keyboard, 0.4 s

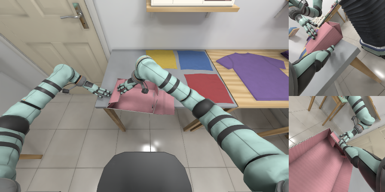R -63 442 313, 15 99 8, -98 13 17, 24, tips 47 87 63, 22 120 82, 4 128 86. L -298 522 340, 0 100 0, -100 0 7, 23, tips 47 -88 62, 22 -118 85, 3 -128 86. Base. Head 0 45. Camera 1280, 0 84 54, 100 0 0

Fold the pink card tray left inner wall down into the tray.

R> a10 w1 x2 index 1 -1 1 middle 0 -1 0
